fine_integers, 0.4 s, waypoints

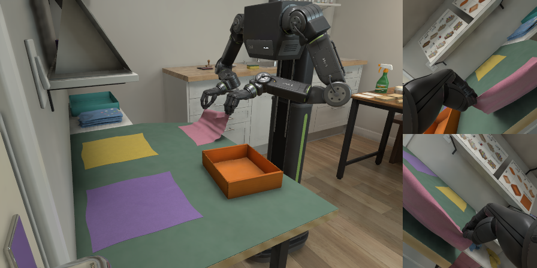R 350 -104 91, 45 2 -89, 89 3 45, 0, tips 12 34 104, 18 39 104, 5 42 105, -11 38 102, -23 40 92. L 343 106 121, 45 0 -89, -89 0 -45, 0, tips 12 -33 104, 18 -39 105, 5 -41 105, -11 -38 103, -23 -40 91. Base. Camera 876 1014 435, -38 -85 -37, -91 41 -1
35038,-10402,9074,19298,19948,4779,0,1185,3407,10395,1815,3856,10432,547,4154,10538,-1065,3811,10223,-2308,4001,9152,34343,10589,12144,-19574,19608,-4692,0,1209,-3292,10392,1787,-3945,10462,487,-4119,10458,-1071,-3785,10254,-2306,-3999,9126,0,0,0

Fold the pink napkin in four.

36158,-10377,9170,19285,19949,4801,0,1726,6377,8708,1499,2272,9637,407,3149,9988,-1062,3852,10217,-2308,3996,9152,36676,10602,11003,-19578,19604,-4693,0,1733,-6285,8751,1508,-2162,9469,427,-3338,10020,-1070,-3872,10254,-2317,-4000,9125,2,8,0
